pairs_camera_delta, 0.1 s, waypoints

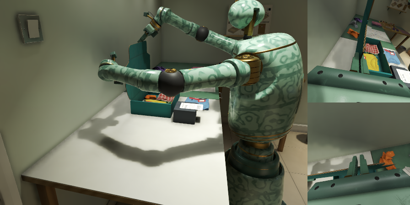R -83 -374 1268, -68 59 43, 24 -38 90, 9. L -137 -127 1052, 23 1 97, 97 8 -23, 2. Base. Camera 1266, 0 -93 -37

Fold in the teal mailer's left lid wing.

R: position x=+6 y=+3 z=+0 rotation rx=+0.0 ry=+0.0 rz=-0.1 grip=+1 | L: position x=+1 y=-1 z=+1 rotation rx=+0.0 ry=+0.2 rz=+0.0 grip=-2 | base forward=+0 left=-1 turn_left=+0.0
